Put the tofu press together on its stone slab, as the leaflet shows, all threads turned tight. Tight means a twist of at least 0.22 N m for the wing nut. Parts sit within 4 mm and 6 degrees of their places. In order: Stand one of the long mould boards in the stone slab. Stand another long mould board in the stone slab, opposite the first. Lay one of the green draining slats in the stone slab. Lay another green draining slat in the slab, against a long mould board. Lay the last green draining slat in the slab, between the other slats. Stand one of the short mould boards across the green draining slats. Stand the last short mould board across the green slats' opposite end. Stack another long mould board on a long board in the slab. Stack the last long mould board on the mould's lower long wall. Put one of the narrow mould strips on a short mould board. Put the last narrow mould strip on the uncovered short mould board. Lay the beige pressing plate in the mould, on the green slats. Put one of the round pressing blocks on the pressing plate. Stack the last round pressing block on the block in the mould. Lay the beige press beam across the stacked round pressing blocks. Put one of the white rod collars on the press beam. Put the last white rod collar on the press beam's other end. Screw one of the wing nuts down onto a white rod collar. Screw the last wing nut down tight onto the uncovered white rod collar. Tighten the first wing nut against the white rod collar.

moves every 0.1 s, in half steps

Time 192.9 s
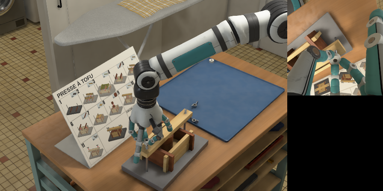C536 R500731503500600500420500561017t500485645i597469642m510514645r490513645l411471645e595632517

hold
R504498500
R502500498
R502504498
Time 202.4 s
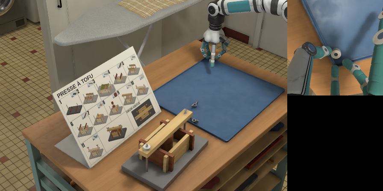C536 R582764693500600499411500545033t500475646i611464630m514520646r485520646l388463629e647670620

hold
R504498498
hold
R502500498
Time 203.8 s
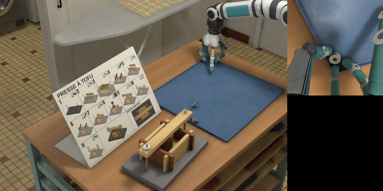C536 R582769693500600500410500544031t500476646i611464630m514519646r486519646l388463629e646675620

Rt500504500m497497500r503497500
Rt500504500m497497500r503497500
Rt500504500m497497500r503497500
Rt500504500r502496500
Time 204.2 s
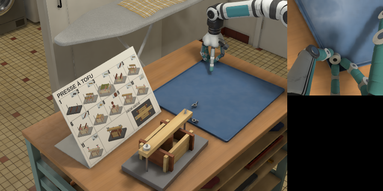C536 R582769693500600500410500544022t500481647i611464630m511515647r489516647l388463629e646675620

Rt500507496i500500499m496494497r504494497l502501502
Rt500515491i497501502m492488492r508488492l505502504
Rt500516490i493502506m491487491r509488491l506502505
R502496496t500513492i493502505m492490493r507490493l506502505
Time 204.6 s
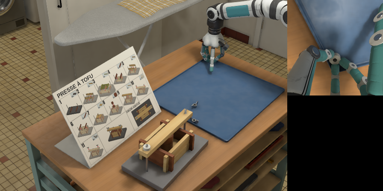C536 R582769693500600500410500544017t500484646i606465635m510513646r490514646l392465633e646675620

R499482484t500516490i495502504m490488491r509488491l506502505
R493466466t500518489m489487490r509486491l506502505
R484460437500502500500t500518488m489486489r510486490l506502504
R477462413500504500500t500519488r510485490l506502504
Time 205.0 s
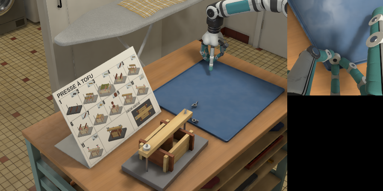C536 R579764685500600500411500545017t500484645i600468640m510513646r490514646l398467638e645662616

R471462397500504500500i500500499m489486489r510485489l507502504
R468462387500504500500t500520487m488486489r511485489l507502504
R466462383498504500500l506502503
R464462381498504500500l505502503
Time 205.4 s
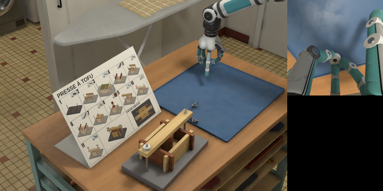C536 R571756661500600501412500548017t500484645i596469643m510513645r490514645l406469643e641643605

R464462381498504500500l504501502
R466460381498506500500
R466460383
R466462383500504500500
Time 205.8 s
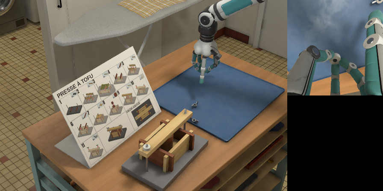C536 R563748634500600501414500551017t500484645i595469643m510513645r490514645l410470645e639631591

R466462381498504500500
R464462381498504500500
R464462383498506500500
R466462381
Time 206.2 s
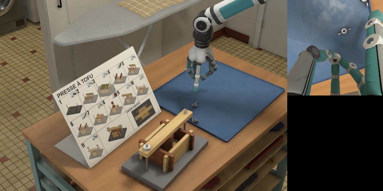C536 R555741611500600501416500554017t500484645i595469643m510513645r490514645l410470645e637625578

R466460381500504500500
R466462381500506500500
R466462383
R466462383498504500500
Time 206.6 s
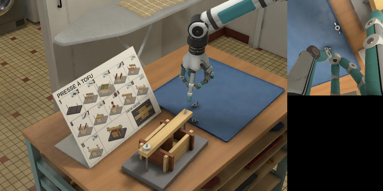C536 R546732581500600501418500557017t500484645i595469643m510513645r490514645l410470645e636623565

R466464385
R468468387498504502500
R471484401498504502500
R479504419500504500500
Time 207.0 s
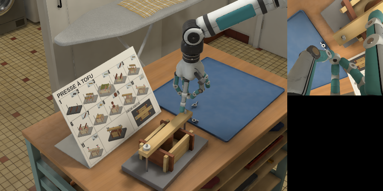C536 R538726557500600500420500560017t500484645i595469643m510513645r490514645l410470645e633625555

R488524452
R495534480
R502526496
hold
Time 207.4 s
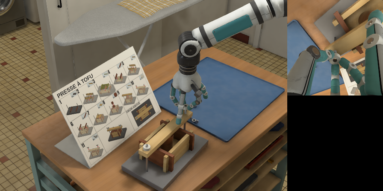C536 R536732550501600501420500561017t500484645i595469643m510513645r490514645l410470645e630629552

hold
Rm487486488r511484488l501501500
hold
R502500498
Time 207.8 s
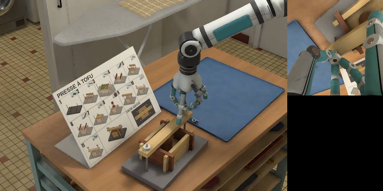C536 R536732550500600500420500560017t500484645i595469643m509513645r490514645l411471645e630629552

R502502496
R504504496
R504506498
R504508500
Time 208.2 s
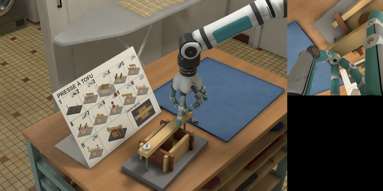C536 R536733549500600500420500560017t500484645i595469643m509513645r490514645l411471645e630630552

R504512500
R502510500
R502508500
R504508500
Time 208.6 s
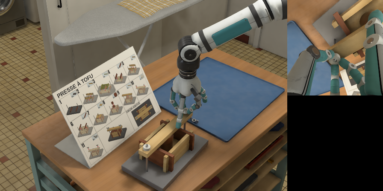C536 R536736550501600500420500560017t500484645i595469643m509513645r489514645l411471645e629631552

R504508498
hold
hold
Rt500519488i504499497m489487490r512485489
Rt500509495i502499499m495493496r506493495
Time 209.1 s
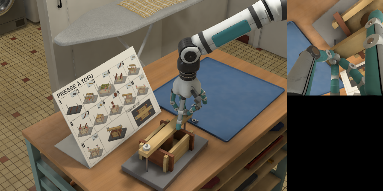C536 R536737549501600500420500560017t500484645i595469643m508513645r489514645l411471645e629632552

R504496500t500499500i501500500m500499500r500499500
Rm500501500r499500500
hold
Rt500500499m500501499r500501499
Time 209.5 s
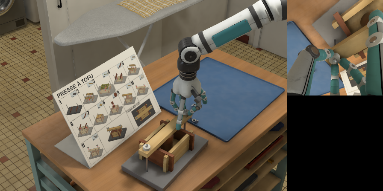C536 R536737549500600500420500560021t500482646i595469643m509515646r488515646l411471645e629631552

R502496500t500499500i502499499m501502500r500501500l497499499
R502494500t500497500i503499498m503503500r499503500l496499498
R504488500l496499498
R506470502500498502500i503499498l495498497
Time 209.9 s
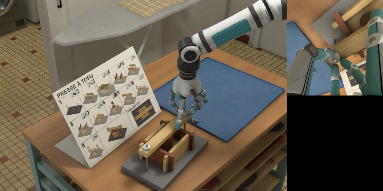C536 R536736549500600500420500560026t500479646i597469642m512517646r487518646l408470643e629631552

R508454506500490500500t500498500i506498496l489496494
R513458520500466500500t500498501i511496491m501501501l485495490
R519476535500442500500i508497494m501501501l486495490
R523498545500428500500r499501501l490497492
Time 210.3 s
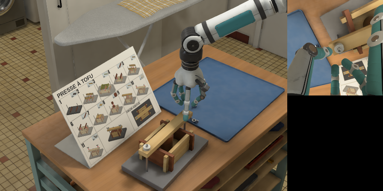C536 R538729554500600500408500539029t500477646i603466637m513519646r487518646l394466635e632626554

R524516549500420500500i509497492l494498495
R526526547500418500500m501500500l497499497
R526528547500418500500
R526530547500418500500
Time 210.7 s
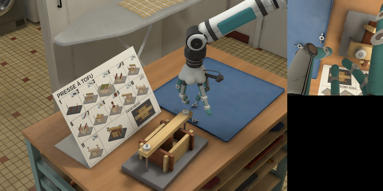C536 R543734564500600500403500478030t500477647i609464633m514519647r486519647l388464630e634624558

R526538549500422500500i504499496l499500499
R523562541500432500500
R519588533500444500500
R511592518502466502500i503499498
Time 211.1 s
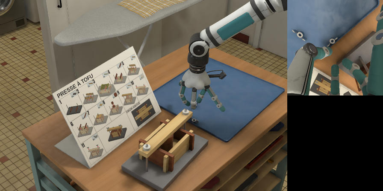C536 R547746573500600499424500435031t500477647i610464632m514519647r486519647l387464629e631628563

R506580508502486502500
R506560502i503499497
R504542500
R502520498500500500500
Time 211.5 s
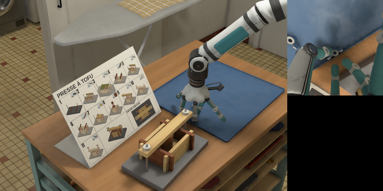C536 R548763575500600500432500427031t500477647i613463629m514519647r486519647l387464629e627636564

hold
R504498500
hold
hold
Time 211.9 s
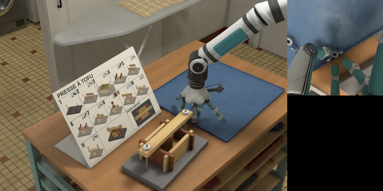C536 R548764575500600500432500427031t500477647i613463629m514519647r486519647l387464629e627637564

R504506500500504502500
R504514502500506502500
R506514502500504500500
R504508502
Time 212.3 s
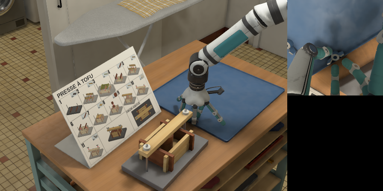C536 R548767575500600500430500429031t500477647i613463629m514519647r486519647l387464629e626638564

R508502506
R514500510
R518498513
R518498515r500497499
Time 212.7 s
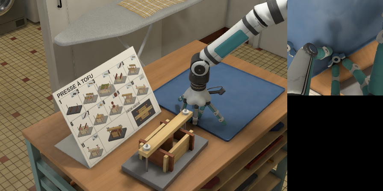C536 R550767577499600500430499429033t500477647i613463629m514520647r486521648l387464629e627637565

R516498515
R516500513
R514500510r500496498
R512500508
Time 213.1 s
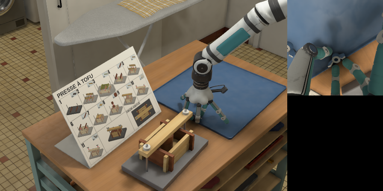C536 R553768580499600500430499429032t500477647i613463629m514520647r486521647l387464629e627636567

Rm499498499r500495498
R504498502
hold
Rr500495499
hold
R502494498502498500500
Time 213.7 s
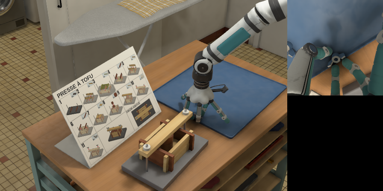C536 R553768580500600500430500429031t500477647i613463629m514519646r486520647l387464629e628636567

R500490496502496498500r500495499
R500490496500496500500r500495498
R502494498500498500500m500501501r501497499
Rr500502500
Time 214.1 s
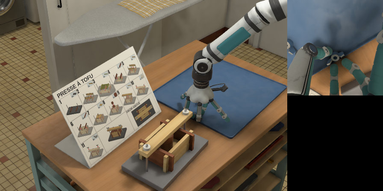C536 R553767580500600500431501427029t500477647i613463629m514519647r486515645l387464629e628635567

Rr500503501
Rt500502500m499498500r501501501
R502498500t500505500m497495500r503498501
R500498498500500502500t500505500
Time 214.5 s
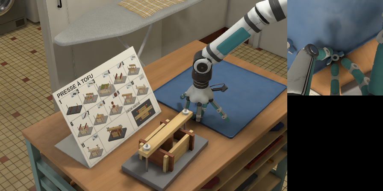C536 R553767580500600500431500427025t500480647i613463629m512517647r488517647l387464629e628635567

Rt500501500m499499500r501500500
R502496500t500507497i498501502m496494497r504495497l502500502
R506496504t500502500i499500500m499498500r501498500l500499500
R508498506t500503498i499500501m497497498r502497498l500500501
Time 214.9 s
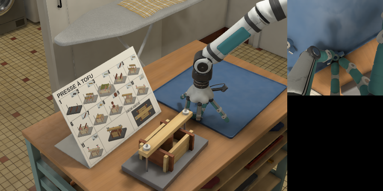C536 R553767580500600500431500427016t500484646i612464630m510513646r490514646l388463630e628635567

R510498506t500507496i496501504m495494496r504494497l505502504
R510496506t500499501i501500499m501501501r500500501l500501500
Ri501500499m502502502l498499498
R504498502t500495503l496499497
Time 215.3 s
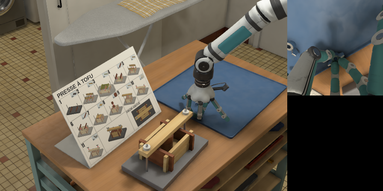C536 R554767581499600500431500427015t500484646i610464632m509513646r491513646l390464632e628634567

Ri504499496l496499496
Rl498499498
R504498500
R506500502498500500500
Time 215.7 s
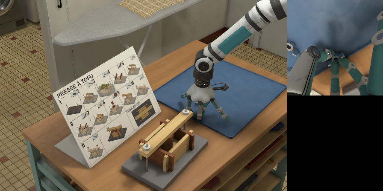C536 R554767581500600500431500427017t500483646i611464631m510513647r490513647l387463629e628634567

R510500506
R514500512
R514498512
R514498512m500501500
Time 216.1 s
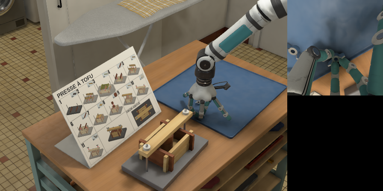C536 R556767584500600499431499427017t500483646i611464631m510513647r490513647l387463629e629634569

R514500510r500501500
R510498506
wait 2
Rt500498500m501502499r499501499
Rt500494500m504505499r496505499
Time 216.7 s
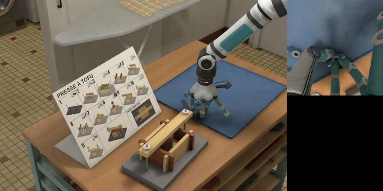C536 R557767585500600500431499427019t500483646i611464631m510514647r490514646l387463629e630633570

Rm504505500
R502498500m503503501r497503501
Rm501501501r499501501
R498500496
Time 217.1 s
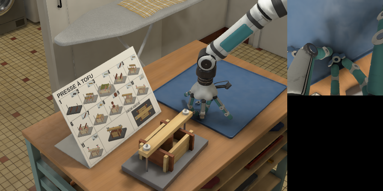C536 R557767585500600500431500427030t500477646i611464631m514519647r486519647l387463629e629633570

R496504494502502498500
R498504496
R500502498
R502504498
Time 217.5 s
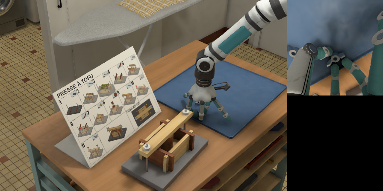C536 R556768584501600500431501428030t500477646i611464631m514519647r486518647l387463629e628635569

R504506498
hold
hold
Rt500503500i502499498m498497500r502498500
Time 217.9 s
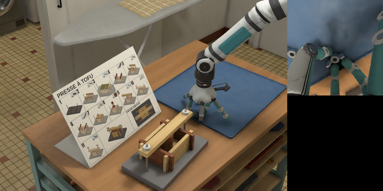C536 R556769584501600500431501428029t500477646i611464631m513518647r487518646l387463629e628635569

Rt500507500m497496500r503496500
Rt500505500
Rt500505500m497496500r503496500
Rt500505500m497496500r503496500
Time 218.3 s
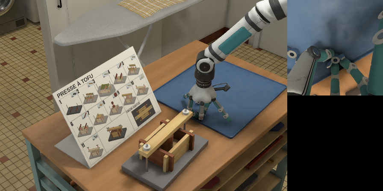C536 R556769584501600500431501428017t500484647i611464631m510514646r490514646l387463629e628635569

Rt500504500m497496500
R504502500t500507495i500500499m496495496r504495496l501501501
Rt500515489i498501502m491488491r508489491l504502504
R504490502t500518488i495502505m490487490r510487490l507502506
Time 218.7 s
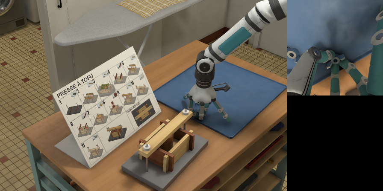C536 R556769584501600500431501428012t500486645i609465633m508512646r492511645l389464631e628635569

R504468502t500519488i494502505m490486490r510487490
R500442496t500520486i494502505m490483488r511486489l506502505
R496422488t500515491i494502504m493487492r508490493l506502505
R485414469500498500500t500513492i496501503m494488492r507491494l506502505
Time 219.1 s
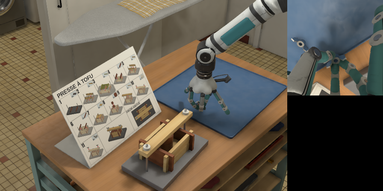C536 R555756582500600500431501428012t500487645i601467639m508513646r492511645l396466637e632629568

R470416445500494500500i497501502l506502504
R460422427500492500500i496501503m494487492l503501502
R455426420500492500500i498501501
R457430422498494500500l503501502
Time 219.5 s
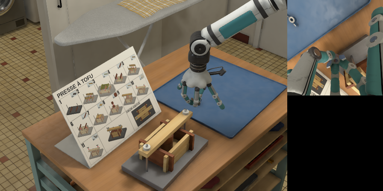C536 R547741568500600501435501424012t500487645i599468641m508512645r492511645l401468640e634624560

R460436427498494502500i500500499
R464446435498494502500
R468458441500494500500r506491494
R477482457500496500500m494487492
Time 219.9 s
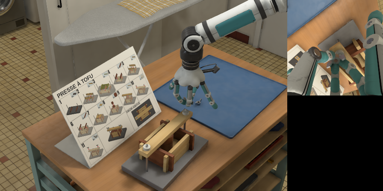C536 R537729552500600500438500421012t500487645i595470643m508512645r492511645l404469642e632626553

R491510478
R498520492
hold
hold
hold
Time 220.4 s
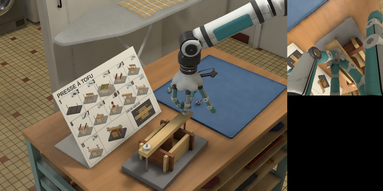C536 R536732550500600500439500421012t500486645i595470643m509512645r492511645l404469642e631629552

R504498500
R504500500
R504502498
R504504498500498500500
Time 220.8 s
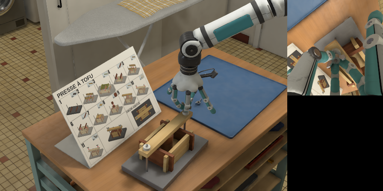C536 R536732550500600500439500421012t500486645i595470643m509512645r492511645l404469642e630629552

R504506498
R504508500
R504506500
Rt500515491m494485491r507491494
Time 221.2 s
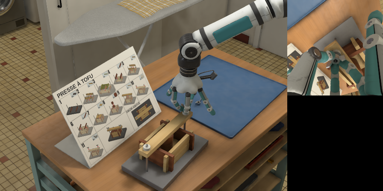C536 R536734550500600500439500421012t500487645i595470643m508512645r491511645l404469642e630629552

Rt500517489m494483489r509489491
Rt500519487m493482488r510487490
Rt500520486m492481487r511486489
R506498500500526500500t500520487
R508498498500566500500r510487490
